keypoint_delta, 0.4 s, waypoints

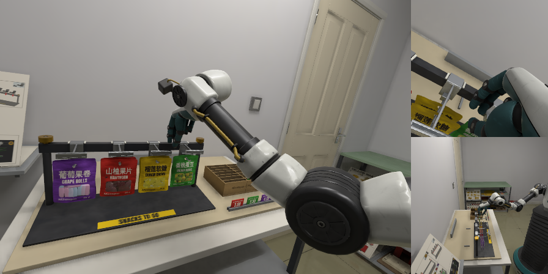R -73 163 555, -17 98 11, -40 -17 90, 10, tips 15 34 124, 24 59 125, 6 59 125, -10 40 66, -22 39 60. Base. Camera 1230, 3 24 97, 99 -14 0

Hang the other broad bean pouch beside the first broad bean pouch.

R641496582509499466501505480t500496500i500505500m500504500r500500499l500500500 B500500500
